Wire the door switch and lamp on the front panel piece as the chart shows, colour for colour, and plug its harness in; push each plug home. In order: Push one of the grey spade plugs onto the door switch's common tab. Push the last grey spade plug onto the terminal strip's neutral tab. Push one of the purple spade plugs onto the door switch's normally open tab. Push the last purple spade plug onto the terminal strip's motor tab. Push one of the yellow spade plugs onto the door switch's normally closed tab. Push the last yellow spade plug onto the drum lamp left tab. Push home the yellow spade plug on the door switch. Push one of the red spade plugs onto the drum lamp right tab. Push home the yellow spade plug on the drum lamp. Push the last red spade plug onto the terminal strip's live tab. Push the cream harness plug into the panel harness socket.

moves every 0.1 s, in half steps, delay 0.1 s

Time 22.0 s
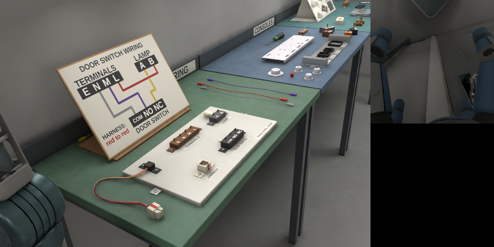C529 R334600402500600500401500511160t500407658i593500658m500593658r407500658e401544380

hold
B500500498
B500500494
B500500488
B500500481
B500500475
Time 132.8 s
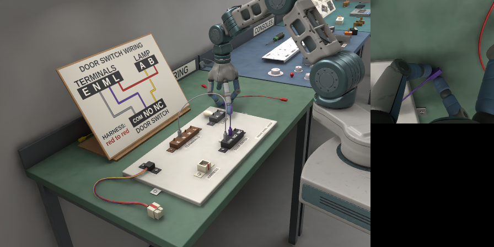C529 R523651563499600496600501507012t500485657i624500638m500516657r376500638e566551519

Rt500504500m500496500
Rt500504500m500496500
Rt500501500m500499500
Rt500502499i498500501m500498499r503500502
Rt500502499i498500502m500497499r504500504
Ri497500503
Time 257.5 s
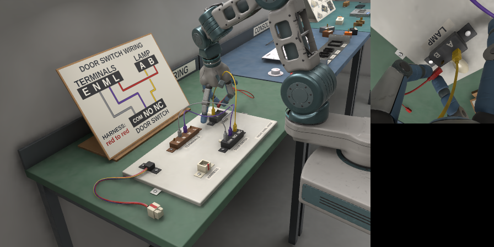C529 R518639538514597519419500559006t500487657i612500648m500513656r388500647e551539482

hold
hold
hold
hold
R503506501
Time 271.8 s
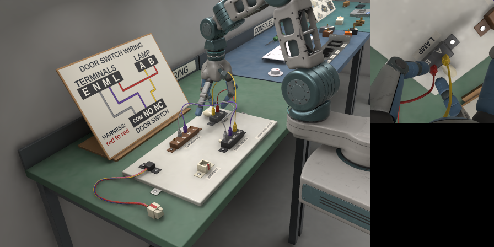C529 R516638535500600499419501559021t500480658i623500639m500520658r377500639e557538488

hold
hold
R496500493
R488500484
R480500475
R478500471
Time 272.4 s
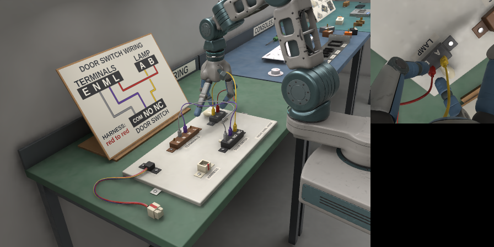C529 R514638533500600499419501559020t500480658i624500638m500520657r376500638e556538486

R484500477
R491500485
R495500491
hold
hold
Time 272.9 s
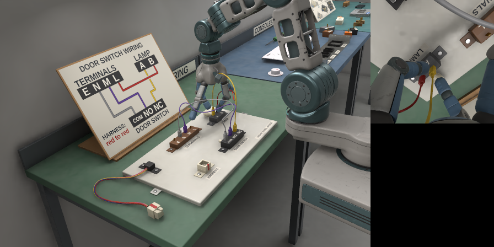C529 R511638528500600500419501559020t500480658i624500638m500520657r376500638e555538484

hold
R500498504t500506499m500495500
hold
Rt500506500m500495500
R501500502t500505500m500495500
Rt500504500m500495500
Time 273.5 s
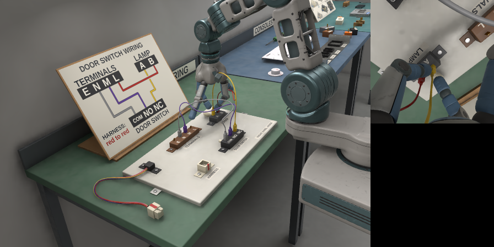C529 R511637529500600499419501559010t500486657i624500638m500516657r376500638e555538484

Rt500505500m500495500
Rt500499500m500495500
Rt500499500m500495500
Rt500504498i499500501m500496498r501500501
Ri497500502r503500502
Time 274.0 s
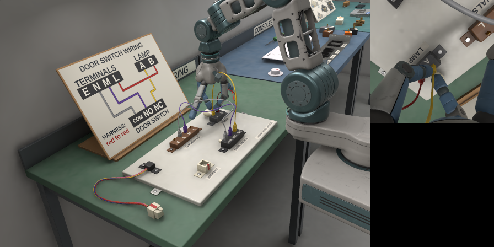C529 R511637529500600499419501559003t500488658i624500638m500510658r376500638e555538484

Ri497500503r503500503
Ri496500503r504500503
Rt500505498i495500504m500494497r505500504
R499500498t500510495i495500504m500486492r505500504
Rt500516491i493500505m500477486r507500505
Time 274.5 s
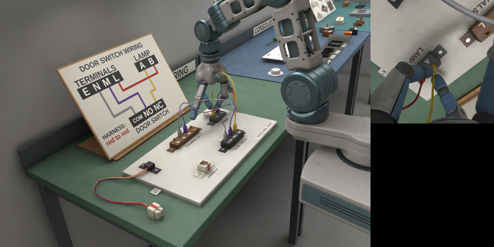C529 R511637529500600499419501559002t500490658i619500642m500511658r380500642e555538484

Rt500519489i493500505m500473482r507500505
R497500499t500518489i493500505r507500505
Ri493500505r507500505
Ri493500505r507500505
R499500498i493500504r507500504
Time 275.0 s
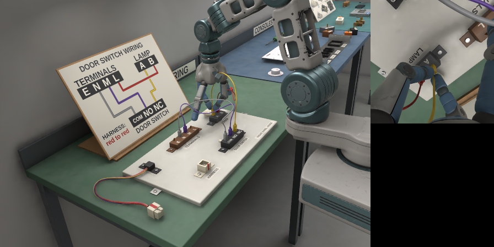C529 R511637529500600499419501559000t500491657i610500649m500510657r390500649e555538484

Ri493500504r507500504
hold
Ri495500503r506500503
hold
hold
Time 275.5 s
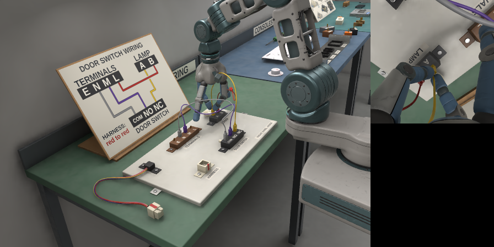C529 R511637529500600499419501559000t500491657i601500654m500510657r398500654e555538484

hold
R499506498
R501512497
R501512497
hold
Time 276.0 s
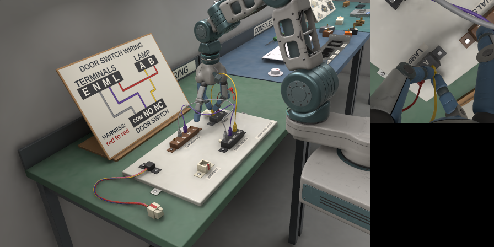C529 R511638528500600500419500559000t500492657i599500656m500510657r401500655e555538484

hold
R502514499
R503518498
hold
hold
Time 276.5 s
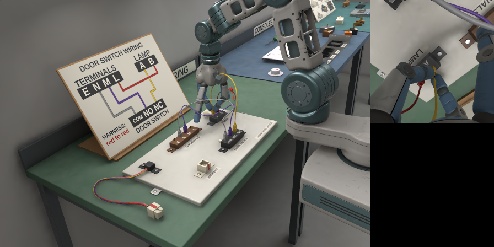C529 R511638528500600500419500559000t500492657i599500656m500510657r401500655e555538484

hold
R502520499
R503524501
R503524501
hold
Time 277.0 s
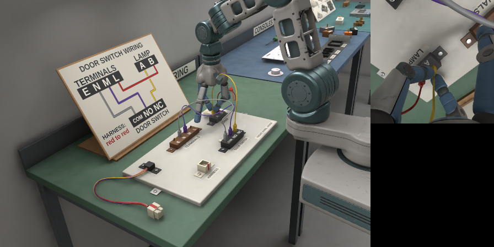C529 R511639529500600500419500559000t500492657i599500656m500510657r401500655e555538484

hold
R500510500
R500500500
R500496500
R500494500
R500498500
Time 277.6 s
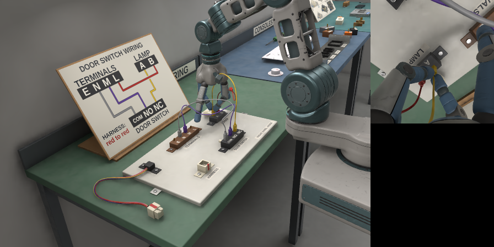C529 R511638529500600499419501559000t500492657i599500656m500510657r401500655e556538484

R500500500
R500500500
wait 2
Rt500515491i503500498m500477485r499500499
Rt500505496i512500493m500489492r488500494
Rt500493500i521500486m500504499r485500491
Rt500489500i519500487m500509500r481500488
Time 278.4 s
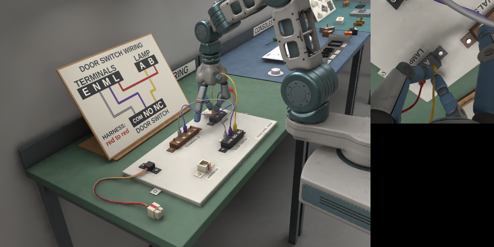C529 R511638529500600499419501559000t500491657i602500654m500510657r399500654e555538484

Rt500489501i516500488m500511501r487500490
Rt500493501m500508501r488500490
Rt500498501m500503501
hold
Rt500501500
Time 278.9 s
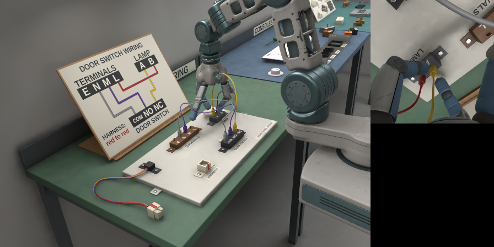C529 R511638529500600499419501559022t500479657i623500639m500520657r378500640e555538484

hold
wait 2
R505500509505500497500t500489500m500511500
R513498518510502494500t500486500m500514500
R517496525514506489500
R521494531517510485500
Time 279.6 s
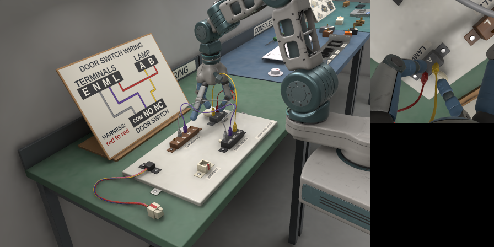C529 R512638531502600503419500559036t500472658i624500638m500527658r376500638e555538484

R522494533517516485500
R520492530517520485500
R515492524514518489500
R508496514509512492500
R504498507
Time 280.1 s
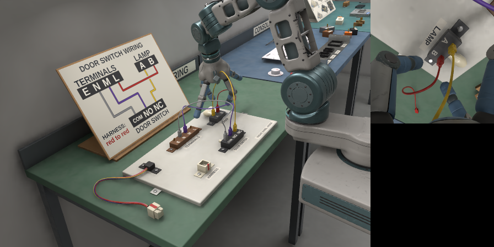C529 R518636539515598515428500570048t500466658i624500638m500534658r376500638e551539483

R501500502502502499500
hold
hold
R501492502t500512500m500487500
R501484502
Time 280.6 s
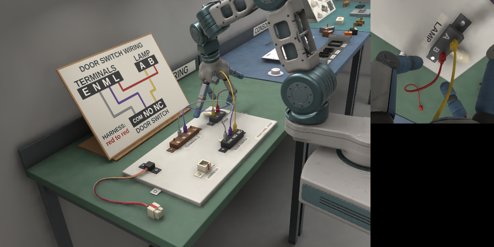C529 R518636540517597517430500572048t500466658i624500638m500534658r376500638e550539483

R501472502500502500500t500512500m500488500
R501460502500504500500t500510496i499500501m500485493r501500501
R499444503498504501500t500503500i500500499m500497500r500500499
R501434506497506502500i500500499r500500499
R507420515494512506500i501500499r499500499
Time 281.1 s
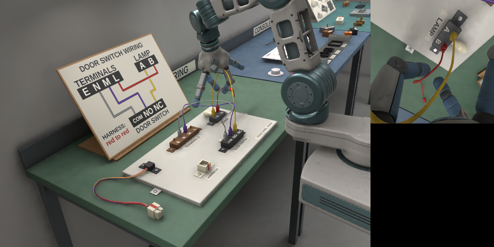C529 R518625540517597516432500573016t500482656i623500639m500517656r377500639e553538482

R513414525488516512500m500502501
R526430547486526516500
R540454569487534517500
R548480583490538515500
R553498587493540511500
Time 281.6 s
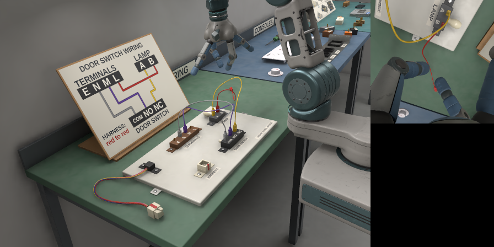C529 R524608551507600504450500587020t500480658i625500638m500520658r375500637e558538488

R551512584496548509500
R547522574499558510500
R530534545500570507500
R514546515500580504500
R502554499501584502500
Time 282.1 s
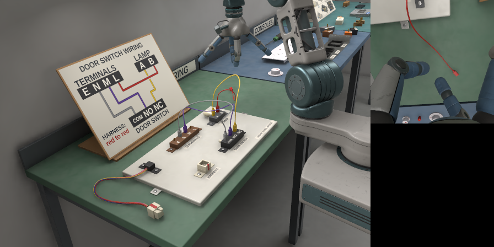C529 R535613569500600499501501600020t500481658i625500638m500520658r375500638e563542503

R500554493502586499500
R501554495502586499500
R499554494500584500500
R500550496500576500500
R500542496503568501500
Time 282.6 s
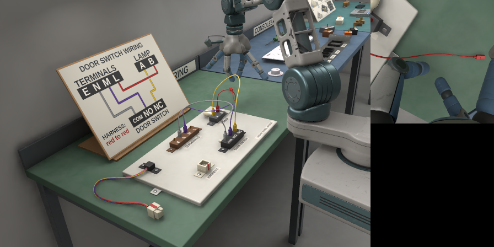C529 R535628567500600499571501570020t500481658i625500638m500520658r375500638e560544503

R501534495503556501500
R501526495500544500500
R501520497500530500500
R500512500500518500500
R500504500500508500500
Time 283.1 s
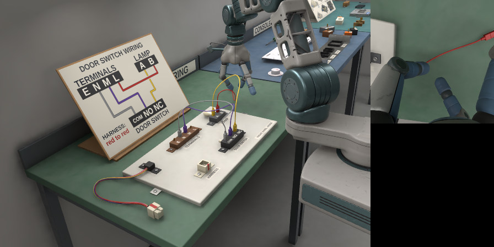C529 R535636567500600500594500535020t500481658i625500638m500520658r375500638e559545503

hold
R500500500
hold
R500502500500500500500
R499510498500502500500
R496522498500504500500
R495534496500506500500
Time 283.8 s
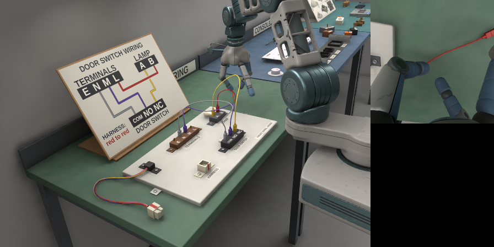C529 R535637566500600500595501532020t500481658i625500638m500520658r375500638e558546503

R494540494500508500500
R495542496
R493540500
R483530506
R468516510500498500500
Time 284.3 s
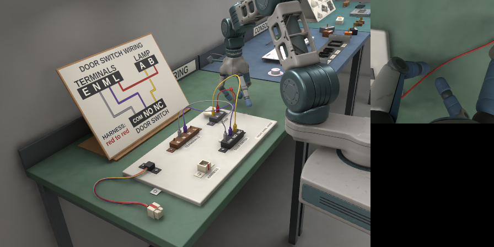C529 R533648566500600500596500528020t500481658i624500638m500520658r375500638e555549507

R461506512500496500500
R458502512500494500500
R459500513
R458500512501496502500
R468500510
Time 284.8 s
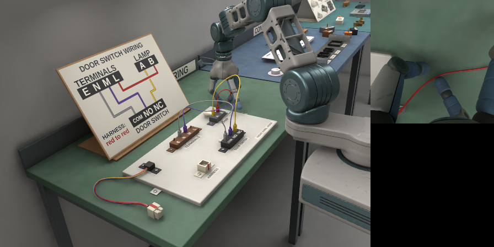C529 R524649569500600499595500531020t500481658i624500638m500520658r375500638e551553510

R478500506500498500500
R490500503500498500500
hold
hold
hold
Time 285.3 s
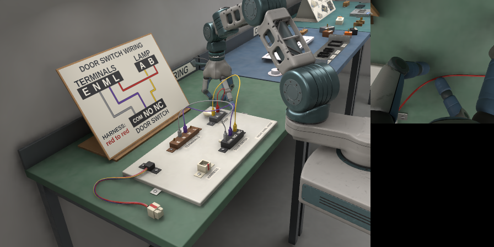C529 R519649570500600500594500533020t500481658i624500638m500520658r375500638e549555511

hold
hold
hold
hold
hold
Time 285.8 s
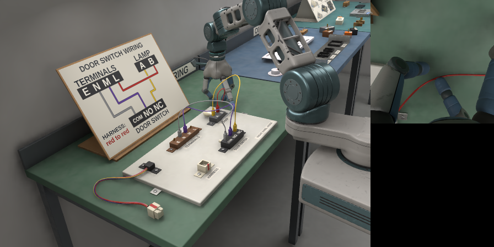C529 R519649570499600500594501533020t500481658i624500638m500520658r375500638e549555511

hold
hold
hold
hold
hold
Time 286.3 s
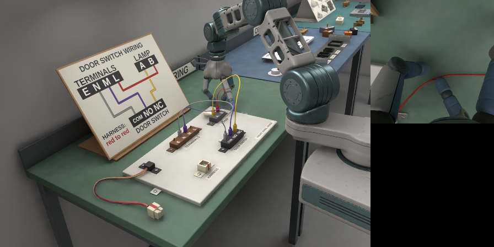C529 R519649570499600500594501533020t500481658i624500638m500520658r375500638e549555511

hold
hold
hold
hold
hold
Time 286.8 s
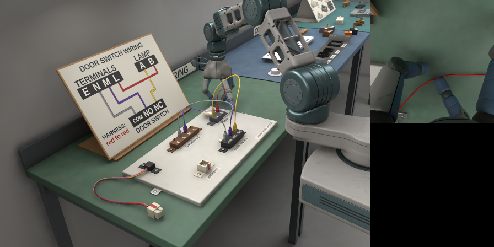C529 R519649570499600500594501533020t500481658i624500638m500520658r375500638e549555511

hold
hold
hold
hold
hold
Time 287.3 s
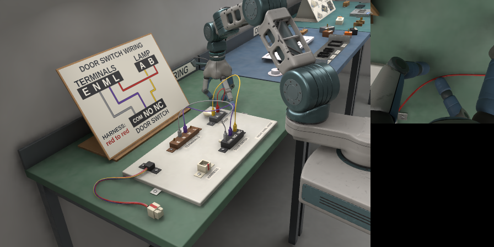C529 R519649570499600500594501533020t500481658i624500638m500520658r375500638e549555511

hold
hold
R500498500
R503490501500502500500
R508478505500508500500
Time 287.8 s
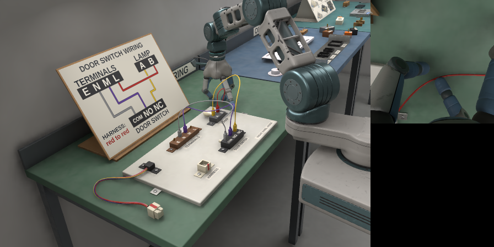C529 R519649570500600500594501533020t500481658i624500638m500520658r375500638e549555511

R516472523500518500500
R525474541500526500500
R533484562500538500500
R536494574500544500500
R536500579500546500500
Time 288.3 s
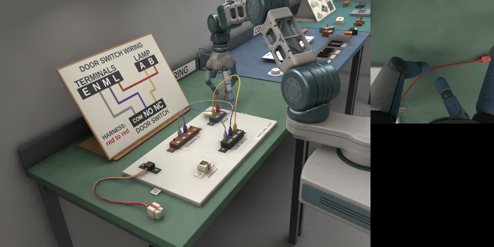C529 R524643578500600500599500514020t500481658i624500638m500520658r375500638e552557515

R534502575500542500500
R528502562500536500500
R520502549501528502500
R514500534503518501500
R510500520502512499500
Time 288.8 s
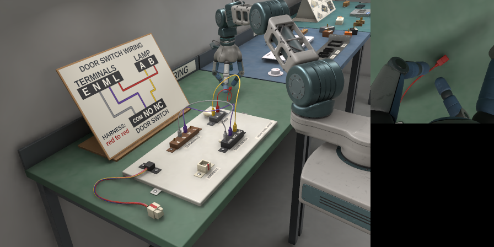C529 R532644596499600499598500478020t500481658i624500638m500520658r375500638e557568529

R503500510500506500500
hold
hold
hold
hold
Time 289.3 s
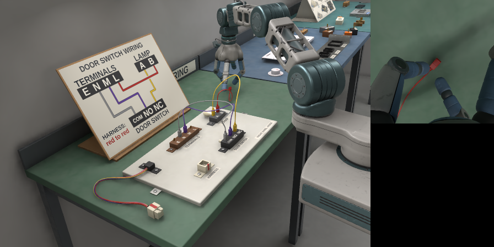C529 R533644599499600500596501473020t500481658i624500638m500520658r375500638e558570532

hold
hold
hold
hold
hold
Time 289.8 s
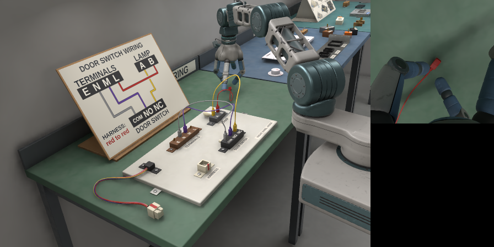C529 R533644599499600500596501473020t500481658i624500638m500520658r375500638e558570531

hold
hold
hold
hold
hold
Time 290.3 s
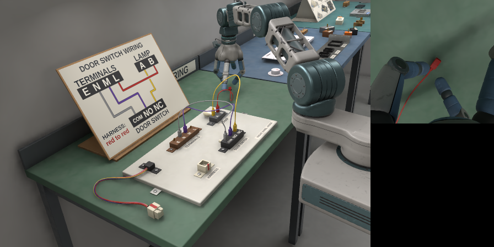C529 R533644599499600500596501473020t500481658i624500638m500520658r375500638e558570531

hold
hold
hold
R504502500500494500500t500506500m500495500
R510506501500488500500
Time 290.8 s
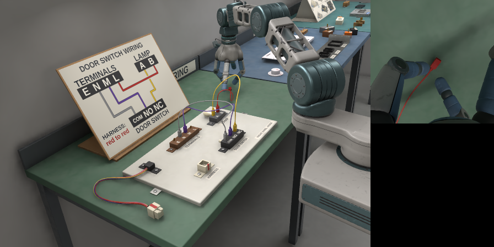C529 R533644599499600500596501473020t500481658i624500638m500520658r375500638e558570531

R515512502500482500500t500503500m500497500
R515518502500480500500t500509495i497500503m500486493r503500503
R510518501500486500500t500501500i499500500m500498500r501500500
R504516500
R500512500i501500499r499500499
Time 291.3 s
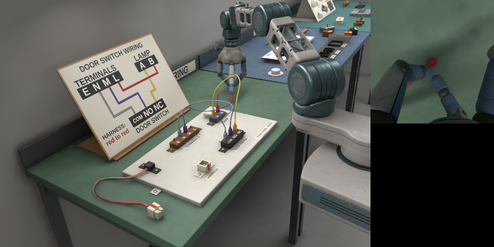C529 R536647599499600500599501486000t500490655i623500639m500509655r377500639e559569532

R498508501
R496502500
R491502501t500499500
R489502502
R491504501t500498501
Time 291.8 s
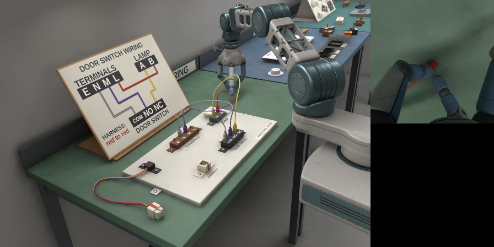C529 R535649599499600500599501487006t500488657i624500638m500513658r376500638e559570532

R491504501
R491506501
R491506501
R494506501
R494504501
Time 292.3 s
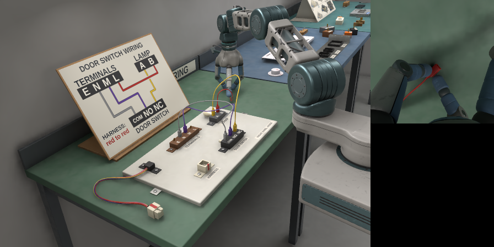C529 R533650599500600500599500487008t500486658i624500638m500513658r376500638e558572533

R494502501
R493502500t500501499
R494502501
R496502500m500499499
hold
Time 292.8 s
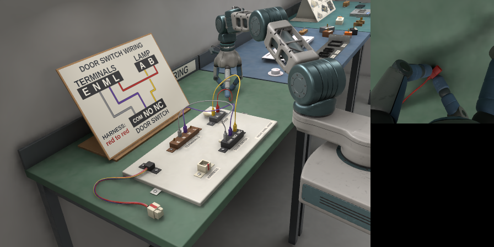C529 R531650600500600500599500487009t500486657i624500638m500515658r376500638e557573533

hold
hold
R496498500t500498500m500500499
R493496500
R491494501t500498500m500501499
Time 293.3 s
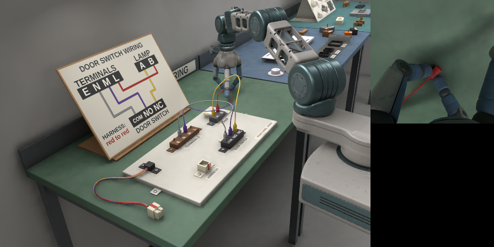C529 R530650600500600500599500487010t500486657i624500638m500515657r376500638e557574533

R494494501m500501500
R494496501m500501501
R494498501
R494500501
R497504502
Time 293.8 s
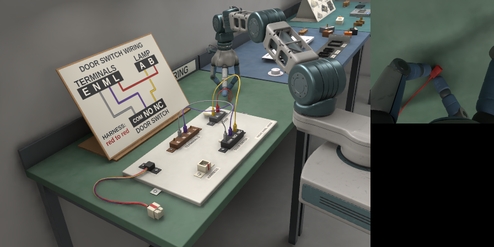C529 R529649600500600500599500487012t500484657i624500638m500516657r376500638e556575534

R500508500
R500508500m500499500
hold
hold
hold
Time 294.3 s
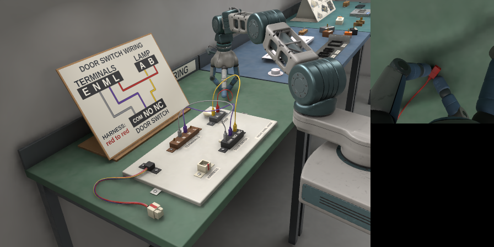C529 R528650600500600500599500487012t500484657i624500638m500515658r376500638e556575534

hold
R502496499
R504490500
R509484499
R512484500
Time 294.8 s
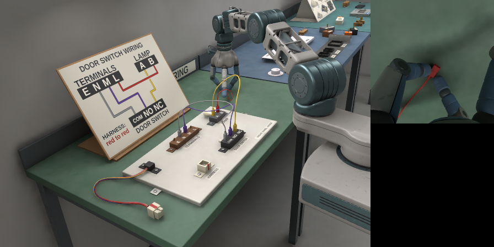C529 R529650600500600500599500487012t500484657i624500638m500515658r376500638e556575534

R509490499
hold
hold
hold
hold
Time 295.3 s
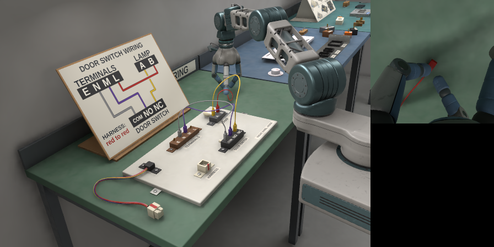C529 R530648600499600500599501487012t500484657i624500638m500515658r376500638e557573533

hold
hold
hold
hold
hold
